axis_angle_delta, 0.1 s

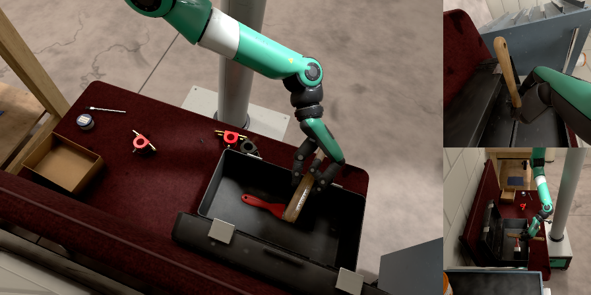R 214 303 173, 73 -12 -67, 18 98 3, 12, tips 22 36 153, 24 81 154, 9 56 78. Camera 543 188 844, -46 -15 -88, -36 93 2

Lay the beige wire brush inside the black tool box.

position: 0.9 -0.5 -0.4; rotation: 0.00 0.06 -1.00 9.0; gripper: 0.0; thumb: 0.2 1.8 -0.5; index: 0.2 -1.8 -0.5; middle: 0.0 -0.1 0.1
